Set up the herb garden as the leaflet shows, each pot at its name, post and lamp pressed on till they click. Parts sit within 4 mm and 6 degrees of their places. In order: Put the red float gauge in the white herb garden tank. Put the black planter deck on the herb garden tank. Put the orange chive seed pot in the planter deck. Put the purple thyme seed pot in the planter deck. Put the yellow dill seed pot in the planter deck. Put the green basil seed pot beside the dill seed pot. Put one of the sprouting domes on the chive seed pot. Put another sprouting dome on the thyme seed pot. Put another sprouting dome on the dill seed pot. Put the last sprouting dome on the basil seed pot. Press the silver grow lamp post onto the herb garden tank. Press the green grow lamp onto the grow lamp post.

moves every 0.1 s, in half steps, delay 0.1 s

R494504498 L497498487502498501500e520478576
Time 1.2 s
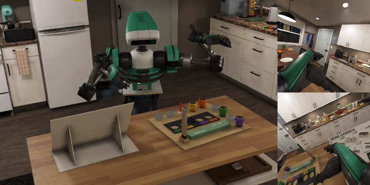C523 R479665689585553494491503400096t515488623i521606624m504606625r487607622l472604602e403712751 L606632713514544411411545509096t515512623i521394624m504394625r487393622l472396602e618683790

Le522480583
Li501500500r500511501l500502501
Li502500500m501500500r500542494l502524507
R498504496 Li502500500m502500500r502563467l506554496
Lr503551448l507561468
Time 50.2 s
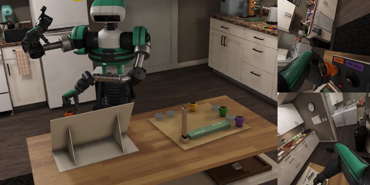C523 R365608675542553426412502452096t515488623i521606624m504606625r487607622l472604602e323644771 L394707677488591460596501472028t514484624i515428625m506455563r490457556l478458551e481679733

L495502493500500503500
hold
hold
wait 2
L494506492
L495508491
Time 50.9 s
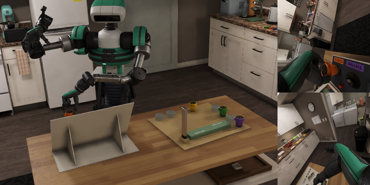C523 R365608675542553426412502452096t515488623i521606624m504606625r487607622l472604602e323644771 L394707677487591460596502472028t516484625i515428625m506455563r490457556l478458551e482679733

hold
hold
hold
L495516491t499491499
L496530486
L495544488
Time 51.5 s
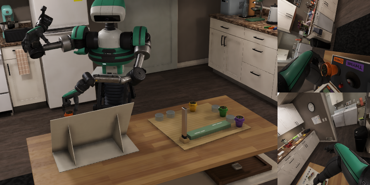C523 R365608675542553426412502452096t515488623i521606624m504606625r487607622l472604602e323644771 L394709676487591460596502472028t515484625i515428625m506455563r490457556l478458551e481680733

L495548491
L494546492
L494538492
L492530494
L494522495
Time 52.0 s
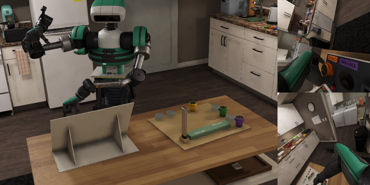C523 R365608675542553426412502452096t515488623i521606624m504606625r487607622l472604602e323644771 L394718676487591460596502472028t514484624i515428625m506455563r490457556l478458551e481682735

L495514493
hold
hold
hold
L494506492t501495499i501504499
Lt500501500i500501500
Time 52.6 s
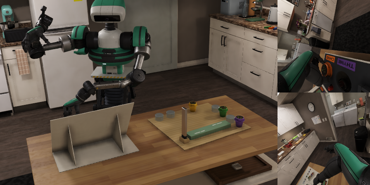C523 R365608675542553426412502452096t515488623i521606624m504606625r487607622l472604602e323644771 L394720676487591460596502472028t514484624i515427625m506455563r490457556l478458551e481683735

Li500499500
Lt500502500i500498500
L495504493t500502500i500498500
Lt500503500i500497500
L495504493t500507500i500490500m500501504r500502503l500501503
Lt500504500i500491500m500501507r500503504
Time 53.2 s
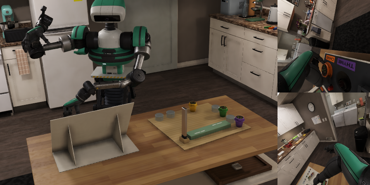C523 R365608675542553426412502452096t515488623i521606624m504606625r487607622l472604602e323644771 L394720676487591460596502472036t514489624i515422625m506456564r490458557l478458551e481683735

Lm500502507r500502506l501502506
Lm500500506l501501504
L495492493t501504500i500495500m500500504l500500503
L499468494t501506500i500493500m500499503r500500502l500500502
L519454503500496500500r500500502
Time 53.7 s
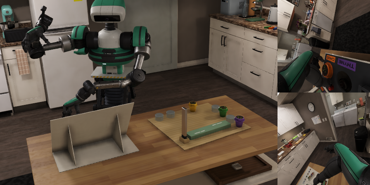C523 R365608675542553426412502452096t515488623i521606624m504606625r487607622l472604602e323644771 L394717676487591460596502472045t515495625i515412625m506457573r490460563l478460557e482682735

L548460517500486500500t500503500r500500502
L579476529500478500500m500500501r500500502l501500501
L598486535500472500500
L606494538501470498500
L606498541501470498500l500501501
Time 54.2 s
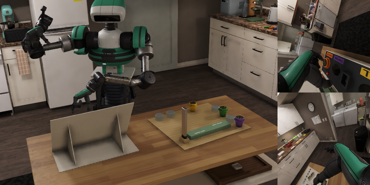C523 R365608675542553426412502452096t515488623i521606624m504606625r487607622l472604602e323644771 L415709684494590457600502490050t515498624i515409625m506456574r490460566l479460559e503689739

L606496538501470498500
L606496536501470498500
L608498527501470498500
L608502520501472498500
L610506508501472498500
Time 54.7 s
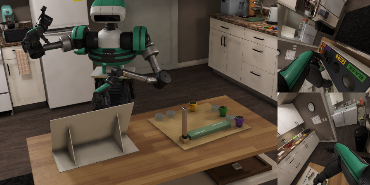C523 R365608675542553426412502452096t515488623i521606624m504606625r487607622l472604602e323644771 L443708693505590456599502515050t515498624i515409625m506456574r490460566l478461560e526692752

L610508495501468498500
L612510487501466498500
L614512485501468498500e611446589
L615514484501468498500e607436591
L615514484501468498500e602422590
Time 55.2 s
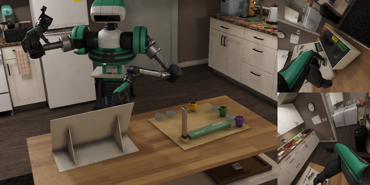C523 R365608675542553426412502452096t515488623i521606624m504606625r487607622l472604602e323644771 L473709692517590460591501541050t515498624i515409625m506456574r490460566l478461560e546685766

L615514484501468498500e596412588
L615512484500468497500e586408587
L610510480498468499500e569418586
L605510480498470499500e551438586
L605510480501472498500e535456586
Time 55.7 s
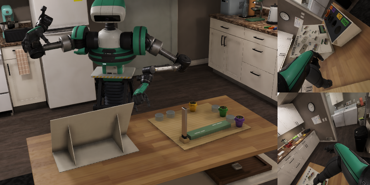C523 R365608675542553426412502452096t515488623i521606624m504606625r487607622l472604602e323644771 L503710689527589464577502563050t515498624i515409625m506456574r490460566l478461560e560672780

L608512483503472497500e521476585
L613512482501470496500e506498583
L614514485501468496500e496518580
L615512486501468496500e488528574
L615512486503468497500e486530564
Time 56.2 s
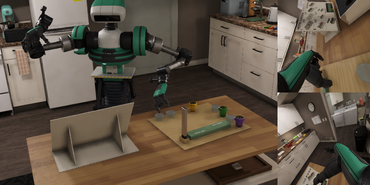C523 R365608675542553426412502452096t515488623i521606624m504606625r487607622l472604602e323644771 L533711687536589472559502581050t515498624i515409625m506456574r490460566l478461560e563668792

L617512488501470498500e487526554
L617514488501470498500
L615512486500470497500
L614512485500468497500
L612512487500468497500
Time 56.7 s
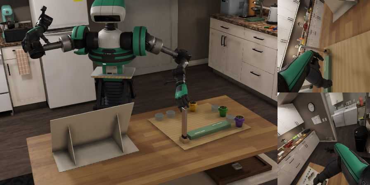C523 R365608675542553426412502452096t515488623i521606624m504606625r487607622l472604602e323644771 L564712685543589482536502593050t515498624i515409625m506456574r490460566l478461560e562671796

L614510488501470498500
L614510485501470498500e502494494
L614510485500470497500e506488487
L612510487500470497500
L612510487500472497500
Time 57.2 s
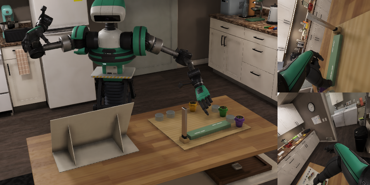C523 R365608675542553426412502452096t515488623i521606624m504606625r487607622l472604602e323644771 L594714683546588494510502599050t515498624i515409625m506456574r490460566l478461560e563668791

L611510485500472497500
L611510485500470497500
L602508486500470500500
L588506487500468500500
L574504489500472497500
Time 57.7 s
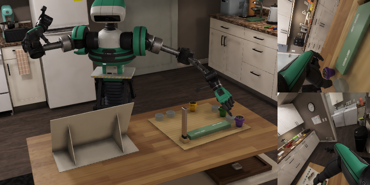C523 R365608675542553426412502452096t515488623i521606624m504606625r487607622l472604602e323644771 L623716681546589506483502599050t515498624i515409625m506456574r490460566l478461560e563663778

L563506490500484497500
L545510493
L517508496
hold
hold
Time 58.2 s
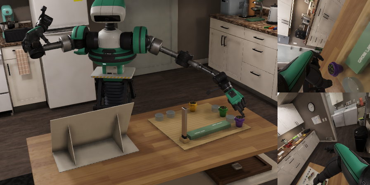C523 R365608675542553426412502452096t515488623i521606624m504606625r487607622l472604602e323644771 L634717680546588509476502597050t515498624i515409625m506456574r490460566l478461560e560665769

hold
hold
L493500502
L493504502501500498500t500496500i500505500
L492514504
L492524504501500498500t500496500i500505500
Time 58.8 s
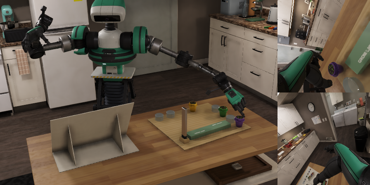C523 R365608675542553426412502452096t515488623i521606624m504606625r487607622l472604602e323644771 L634718680547588509476502597047t515496625i515412625m506456574r490460566l478461560e560665769

L492532504t500496500i500505500
L490532502t500496500i500505500
L489526504t500496500i500505500
L490516502t500496500i500505500
L489508504t500496500i500505500
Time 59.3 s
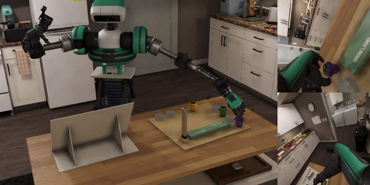C523 R365608675542553426412502452096t515488623i521606624m504606625r487607622l472604602e323644771 L635725680547588509476502597037t515490624i515419625m506456574r490460566l478461560e558668767

Lt500496500i500505500
Lt500496500i500505500
L490498502t500496500i500505500
Lt500496500i500505500
Lt500499500i500501500
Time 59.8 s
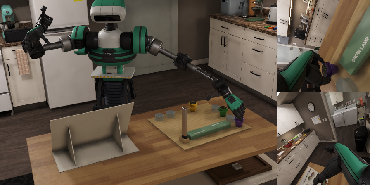C523 R365608675542553426412502452096t515488623i521606624m504606625r487607622l472604602e323644771 L635726680547588509476502597029t515485625i515426626m506456574r490460566l478461560e558668767

Lt500494499i500505499m500500499r500500499l501500499
Lt501489499i501510498m500500497r500500497l501500497
Lt501487498i501513497
Lm500500497r500500497l501500497
Lt501486498i501514497m500500497r500500497l501499497
Lm500500497
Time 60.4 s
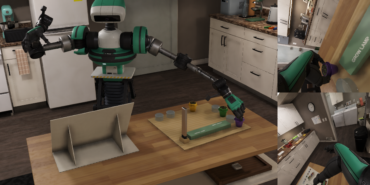C523 R365608675542553426412502452096t515488623i521606624m504606625r487607622l472604602e323644771 L635726680547588510476502597027t515484624i515427625m506456570r490460562l479461556e558668767

Lm500500497r500500497l500500498
Lm500500497r500499497l500500498
L491498505
L491496508i502513498m500500497r500499498l500499498
hold
L492496506
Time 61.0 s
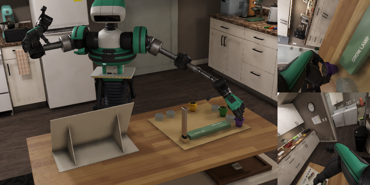C523 R365608675542553426412502452096t515488623i521606624m504606625r487607622l472604602e323644771 L635726680547588509476502597027t515484624i515427625m506456565r490459558l479460552e558668768

Lt500486498m500499498r500499499l500499499
hold
hold
L490476502r499499499
L485456503
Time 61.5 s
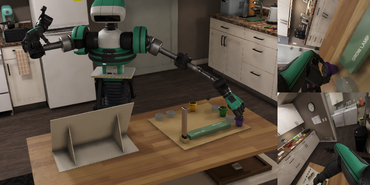C523 R365608675542553426412502452096t515488623i521606624m504606625r487607622l472604602e323644771 L635724681547588509476502597027t515484624i515427625m506455563r490458556l478459551e559668768

L462444505
L432452506500504500500
L404464503500508500500e520486558
L385476501500510500500e508508556
L377484502502508501500
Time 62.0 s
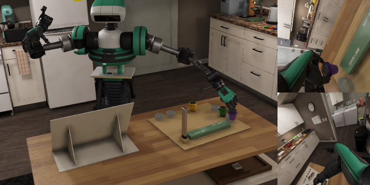C523 R365608676542553426412502452096t515488623i521606624m504606625r487607622l472604602e323644771 L618713681549587506481504598027t515484624i515427625m506455563r490458556l478459551e564663781

L377486502502508501500
L376486499502510501500
L375488498502510501500
L373488496502510501500
L373488496503510503500
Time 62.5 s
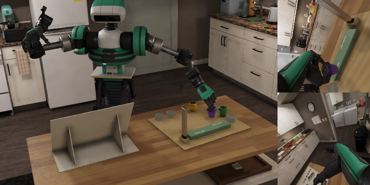C523 R365608675542553426412502452096t515488623i521606624m504606625r487607622l472604602e323644771 L588709681549587502489504599027t515484624i515427625m506455563r490458556l478459551e563668787

L373488493503510503500
L370488491502512501500
L367488488502512501500
L367488488502512501500
L367488488500510503500
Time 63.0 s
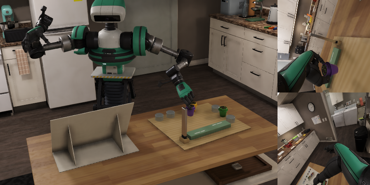C523 R365608675542553426412502452096t515488623i521606624m504606625r487607622l472604602e323644771 L557706682549587498498503600027t515484624i515427625m506455563r490458556l478459551e563667782

L371488489500510503500
L373490491502510504500e488516480
L371490492503510503500e485520477
L373492493502510501500e479526475
L375494495502508501500e475530477
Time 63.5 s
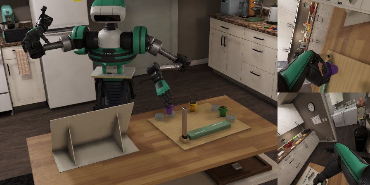C523 R365608675542553426412502452096t515488623i521606624m504606625r487607622l472604602e323644771 L527701682548587494507503600027t515484624i515427625m506455563r490458556l478459551e555675768

L375498498502510501500e476520475
L375496498502510501500e475516474
L378498497502510501500e469518474
L378500497500510503500e464520475
L378500497500510503500
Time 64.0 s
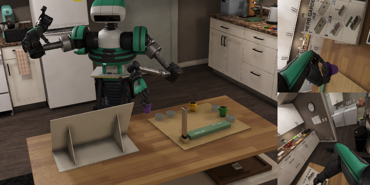C523 R365608675542553426412502452096t515488623i521606624m504606625r487607622l472604602e323644771 L496700682547588491516502599027t515484624i515427625m506455563r490458556l478459551e537685753

L376500499500510500500
L378498497500510500500
L378498497500510500500
L378498497500510503500
L375498498500510503500
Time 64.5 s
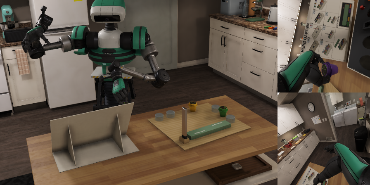C523 R365608675542553426412502452096t515488623i521606624m504606625r487607622l472604602e323644771 L466699682546588487524502597027t515484624i515427625m506455563r490458556l478459551e515689742

L375498498502510501500
L376498499500510500500
L378498497499510502500e451492488
L376498496499510502500e451488490
L376498496500512503500
